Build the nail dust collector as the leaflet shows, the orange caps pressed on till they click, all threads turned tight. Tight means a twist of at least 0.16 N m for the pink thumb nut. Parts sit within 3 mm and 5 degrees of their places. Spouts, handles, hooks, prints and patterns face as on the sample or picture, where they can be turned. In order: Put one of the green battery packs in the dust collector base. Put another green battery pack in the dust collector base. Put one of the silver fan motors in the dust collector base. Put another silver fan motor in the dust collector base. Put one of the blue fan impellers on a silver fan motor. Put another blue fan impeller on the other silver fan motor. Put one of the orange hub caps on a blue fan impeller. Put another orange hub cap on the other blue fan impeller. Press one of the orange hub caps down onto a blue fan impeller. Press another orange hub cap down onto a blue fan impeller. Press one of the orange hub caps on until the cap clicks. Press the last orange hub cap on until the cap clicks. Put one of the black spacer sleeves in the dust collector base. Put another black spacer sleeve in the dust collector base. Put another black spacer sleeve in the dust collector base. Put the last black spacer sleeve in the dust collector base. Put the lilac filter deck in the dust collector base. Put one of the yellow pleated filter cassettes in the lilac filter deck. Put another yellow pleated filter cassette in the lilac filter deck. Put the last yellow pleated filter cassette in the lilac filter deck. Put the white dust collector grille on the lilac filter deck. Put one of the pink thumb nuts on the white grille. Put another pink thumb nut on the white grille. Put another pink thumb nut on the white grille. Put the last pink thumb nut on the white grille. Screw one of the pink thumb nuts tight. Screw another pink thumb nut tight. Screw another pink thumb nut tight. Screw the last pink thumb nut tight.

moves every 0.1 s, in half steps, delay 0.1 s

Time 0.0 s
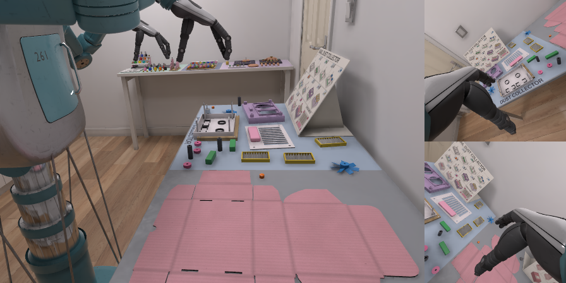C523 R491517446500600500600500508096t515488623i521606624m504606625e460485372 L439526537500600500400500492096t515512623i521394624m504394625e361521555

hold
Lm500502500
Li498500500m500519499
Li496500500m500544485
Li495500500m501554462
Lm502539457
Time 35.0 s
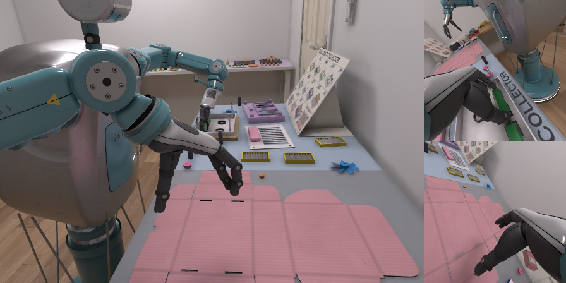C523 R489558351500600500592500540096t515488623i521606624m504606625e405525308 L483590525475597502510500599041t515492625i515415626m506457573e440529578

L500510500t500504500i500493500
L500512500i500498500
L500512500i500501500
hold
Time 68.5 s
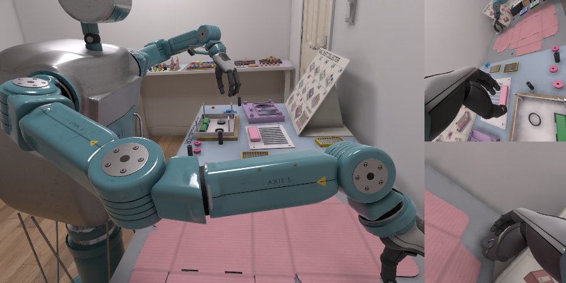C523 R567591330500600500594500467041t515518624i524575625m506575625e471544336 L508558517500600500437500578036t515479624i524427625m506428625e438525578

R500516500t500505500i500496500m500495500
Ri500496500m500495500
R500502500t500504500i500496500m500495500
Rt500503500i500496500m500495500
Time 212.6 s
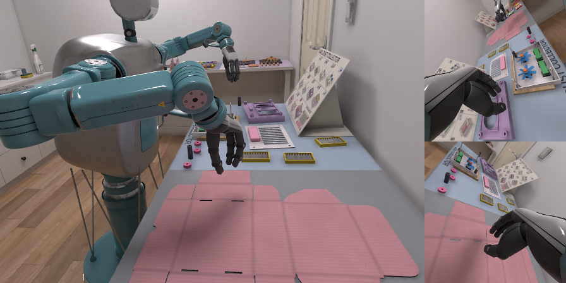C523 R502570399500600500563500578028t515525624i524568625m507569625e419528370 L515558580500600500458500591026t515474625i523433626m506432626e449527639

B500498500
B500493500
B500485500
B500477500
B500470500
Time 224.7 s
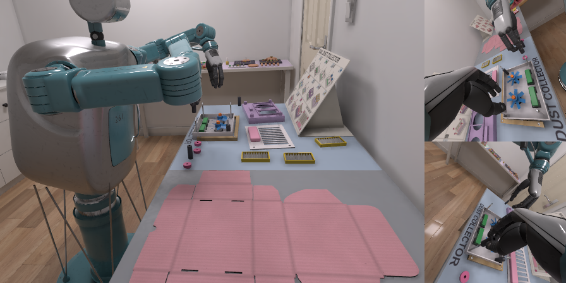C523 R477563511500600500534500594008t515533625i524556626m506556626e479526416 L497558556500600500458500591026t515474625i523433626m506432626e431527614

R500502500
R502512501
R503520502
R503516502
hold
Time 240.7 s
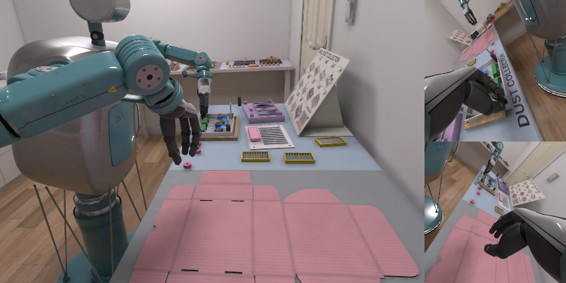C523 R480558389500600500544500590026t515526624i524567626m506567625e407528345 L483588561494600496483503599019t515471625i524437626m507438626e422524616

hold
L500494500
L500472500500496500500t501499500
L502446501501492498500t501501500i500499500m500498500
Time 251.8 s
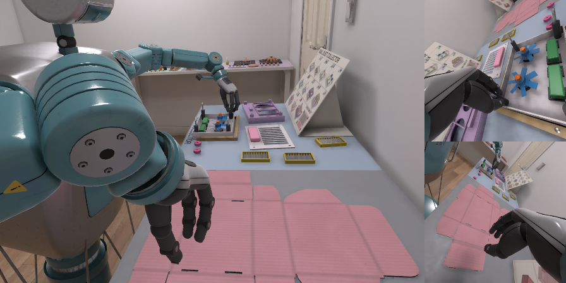C523 R487558325500600500544500590026t515526624i524567626m506567625e414528281 L511588558504600496436505577008t515464624i524442625m507441625e435527551

hold
Lt500497499i500502499m500502499
L500500500t500501500i500501500m500501500
Li500499500m500499500
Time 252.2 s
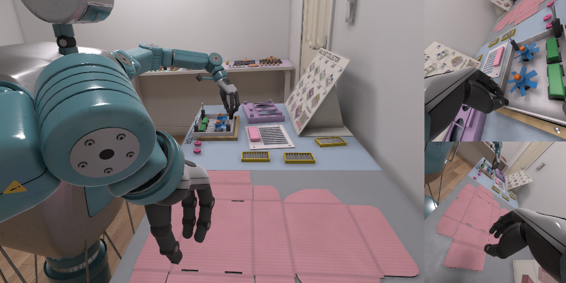C523 R487558325500600500544500590026t515526624i524567626m506567625e414528281 L512588558504600496436505577008t515465624i524442625m507441625e435527551

Lt500501500i500498500m500498500
L500500500t500502500i500497500m500497500
Lt500503500i500497500m500497500
Lt500507500i500493500m500494500
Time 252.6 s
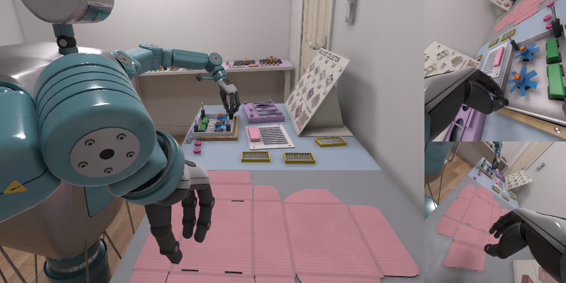C523 R487558325500600500544500590026t515526624i524567626m506567625e414528281 L511588558504600496436505577013t515467624i524440625m507438625e435527551

hold
hold
L500470500500494500500
L500440500502486501500t500497500i500502500m500502500
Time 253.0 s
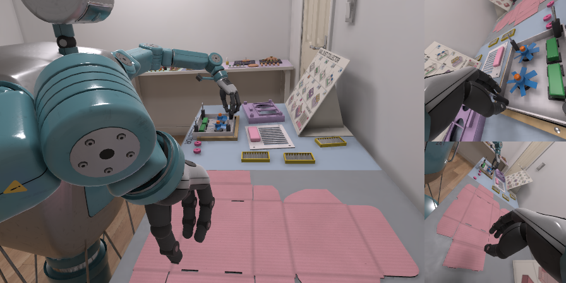C523 R487558325500600500544500590026t515526624i524567626m506567625e414528281 L511588558504600496436505577025t515473624i524433625m507433625e435527551

L502420501502476501500i499500500m499500500
L505422503501468503500t501493499i499502500m500502500
L520444510499462502500t500501500i500499500m500500501
L537472521500462500500t500498499i500501500m500501500
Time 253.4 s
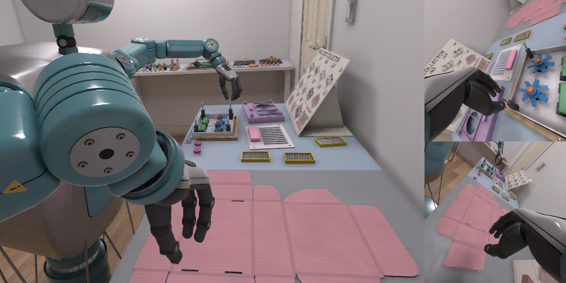C523 R487558325500600500544500590026t515526624i524567626m506567625e414528281 L512572559503600498422504563019t515468624i523435625m506434625e429521552

L550504529502464501500t500502500m500501500
L556524531501466503500t500499500
L551528528501466503500t500496499i500502499m500503499
L542522524502464501500t500495499m500502499
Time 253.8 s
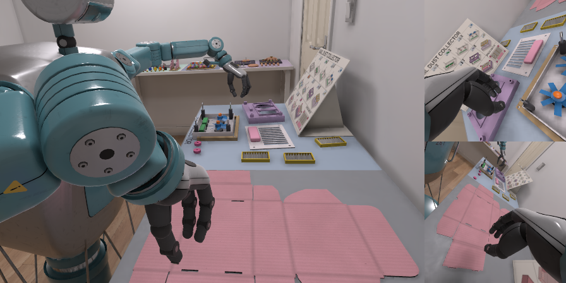C523 R487558325500600500544500590026t515526624i524567626m506567625e414528281 L523573564502600499409502541019t515469624i523435625m506435625e434524551

L535518520502462501500i500501500
L535518520502462501500m500501500
L535520520502462501500t500499500
L533520519500464500500t500505502m500499501
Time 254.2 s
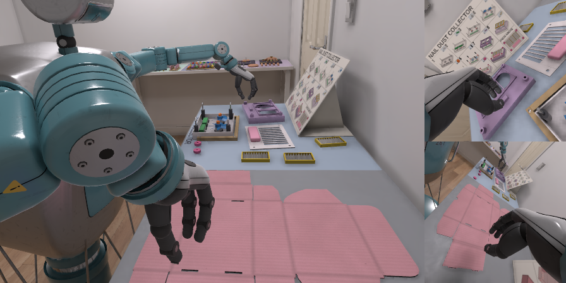C523 R487558325500600500544500590026t515526624i524567626m506567625e414528281 L530577569501600500401501514013t515465623i523437625m506437624e439529551

L525524513500472500500
L515526510500482500500
L505520503t500502500
hold
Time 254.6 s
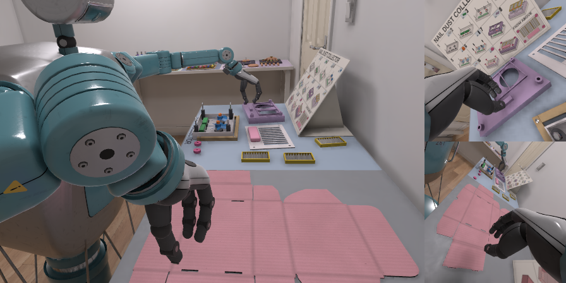C523 R487558325500600500544500590026t515526624i524567626m506567625e414528281 L535582572500600500400500496018t515469625i523437625m506436625e443533549

hold
hold
hold
L499516502
L498530503
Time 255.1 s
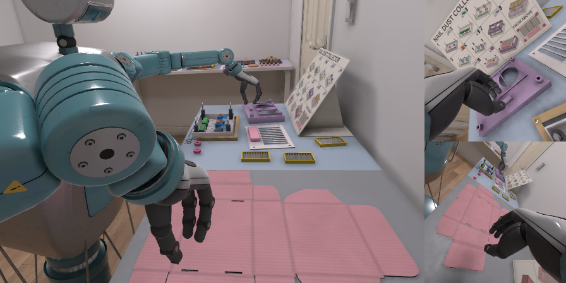C523 R487558325500600500544500590026t515526624i524567626m506567625e414528281 L535583571500600500400500496019t515470624i523437625m506436625e443533549

L499536502
L500530500t500497500m500502500
L500518500t500495500i500503501m500505500
hold
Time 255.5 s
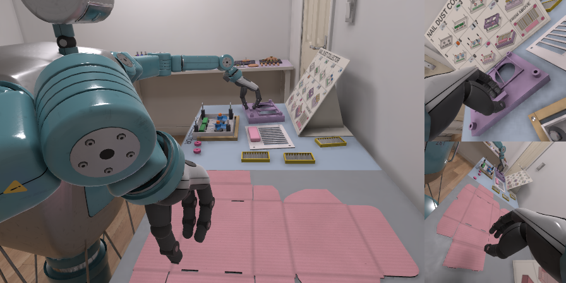C523 R487558325500600500544500590026t515526624i524567626m506567625e414528281 L535590572500600500400500496016t515469624i523437625m506438625e443534549

L500502500t500496500i501504500m500504500
Lt500496500i500506500m500499500
Lt500495500i500501500
Lt500497499i499502499m500502499
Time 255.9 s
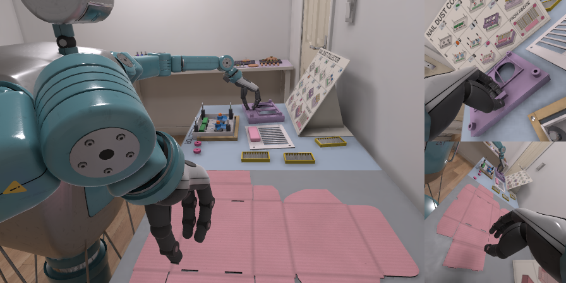C523 R487558325500600500544500590026t515526624i524567626m506567625e414528281 L535590572500600500400500496010t515465625i524441626m506440625e443535549

Lt501492497i499505498m500506498
Lt501487495i499508497m499509497
Lt501486495i499508497
L500488500t501485495i499508497m499508497
L500464500
L500434500m500507497
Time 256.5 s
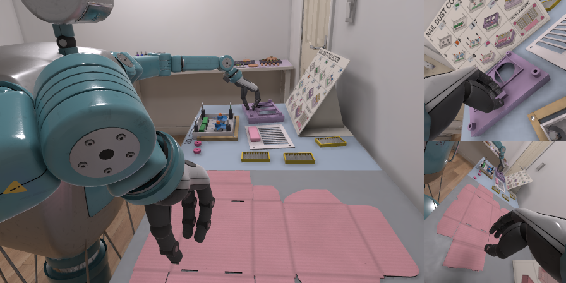C523 R487558325500600500544500590026t515526624i524567626m506567625e414528281 L535589572500600500400500496007t515464624i524441625m506441625e443534549

L500410500501502498500
L490402494501504498500
L471408482500506500500
L448428467499506497500
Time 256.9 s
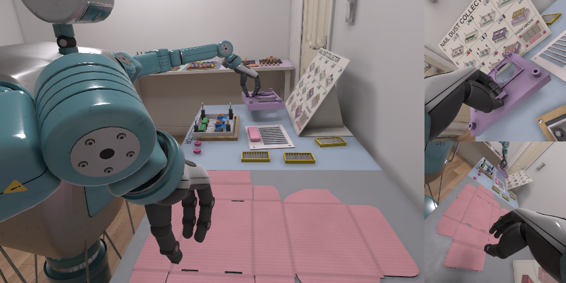C523 R487558325500600500544500590026t515526624i524567626m506567625e414528281 L534573571501600500400501498007t515464624i524442625m506441625e442531550

L431456452499504497500e411430510
L418482443498504499500e400428501
L413494440e399434491
L411498439498504499500
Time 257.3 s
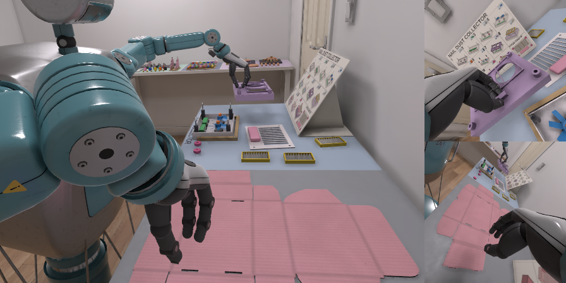C523 R487558325500600500544500590026t515526624i524567626m506567625e414528281 L521562562502600501400502501007t515464624i524442625m506441625e425518551

L411496439498506499500
L413494440498506499500
L413494440498506499500
L413496440497506498500
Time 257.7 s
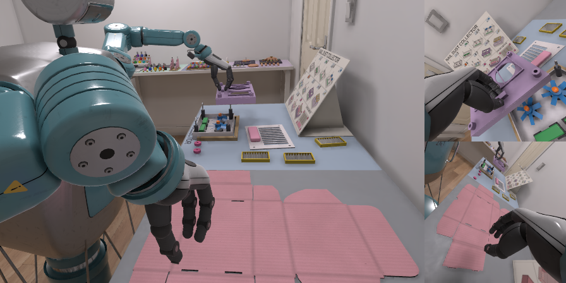C523 R487558325500600500544500590026t515526624i524567626m506567625e414528281 L502561550503600501400503505007t515464624i524442625m506441625e406506547

L413496440497506498500
L428512449498506499500
L455538469
L481554485498502499500
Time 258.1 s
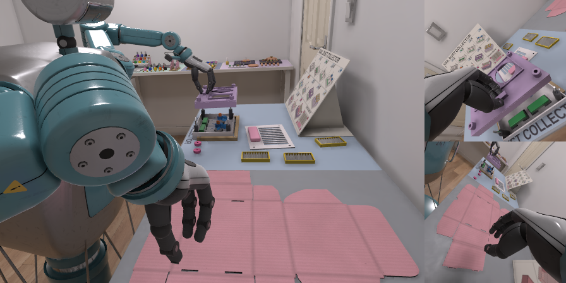C523 R487558325500600500544500590026t515526624i524567626m506567625e414528281 L485561537504600500400504509007t515464624i524442625m506441625e388503538

L493548496
L498530499
hold
L500502500
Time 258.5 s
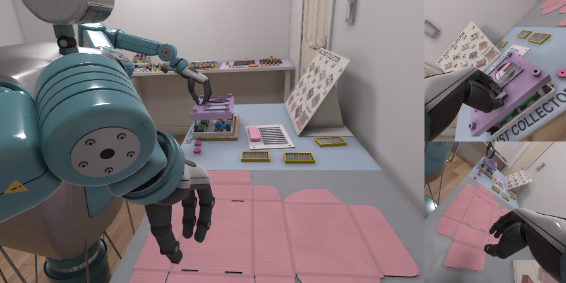C523 R487558325500600500544500590026t515526624i524567626m506567625e414528281 L482571536505600499401505510007t515464624i524442625m506441625e387504538

L500500500
hold
hold
hold
hold
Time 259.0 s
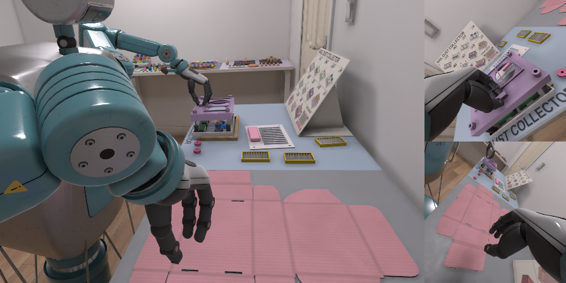C523 R487558325500600500544500590026t515526624i524567626m506567625e414528281 L482571536505600499401505510007t515464624i524442625m506441625e387504538

L500506500502500501500
L500512500503498502500
L500514500
L500510500
L500508500
